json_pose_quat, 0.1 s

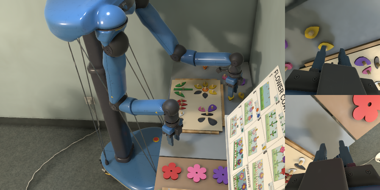R 310 -300 72, 0 0 -100, -54 -84 0, 35. L 589 82 66, -1 0 -100, -49 -87 1, 34. Base. Camera 496 -1203 1185, -24 72 -65, 97 21 -13
{"right": {"position": [0.310, -0.300, 0.072], "rotation": [0.001, 0.959, -0.282, 0.000], "gripper": 0.035}, "left": {"position": [0.589, 0.082, 0.066], "rotation": [0.003, 0.967, -0.256, -0.004], "gripper": 0.034}, "base": [0.000, 0.000, 0.000]}

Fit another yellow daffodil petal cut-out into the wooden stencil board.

{"right": {"position": [0.309, -0.300, 0.072]}, "left": {"position": [0.629, 0.114, 0.062], "rotation": [-0.001, 0.989, -0.149, 0.000]}, "base": [0.000, 0.000, -0.001]}
